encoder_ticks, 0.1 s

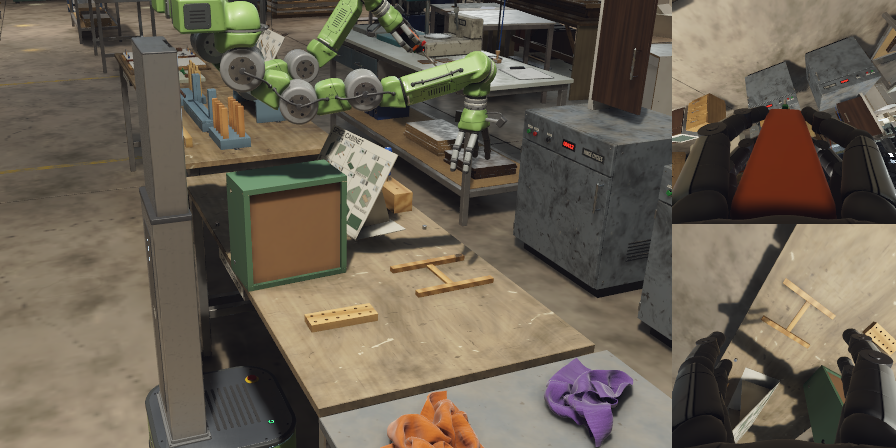R joints 14 56 31 18 130 135 -102, 680 -351 344, -1 1 -100, -80 -60 0, 126, tips 19 -74 147, 18 74 146, -18 74 147, -18 -73 147. L joints 0 41 49 55 138 123 28, 752 195 576, 72 0 -70, 24 94 24, 34, tips 19 26 146, 18 -24 146, -18 -25 146, -18 26 146. Torso joints 830. Base. Camera -347 -2095 988, 31 87 -39, 94 -34 0
2211,2687,2405,2258,3526,3581,891,126,19,-74,147,18,74,146,-18,74,147,-18,-73,147,2050,2515,2606,2675,3614,3446,2362,34,19,26,146,18,-24,146,-18,-25,146,-18,26,146,830,0,0,2048

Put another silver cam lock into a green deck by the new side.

2212,2690,2399,2259,3529,3578,892,126,19,-74,147,18,74,146,-18,73,147,-18,-73,147,2048,2518,2604,2671,3613,3446,2363,19,19,-6,132,19,19,122,-17,18,123,-17,-18,122,830,-41,29,2047
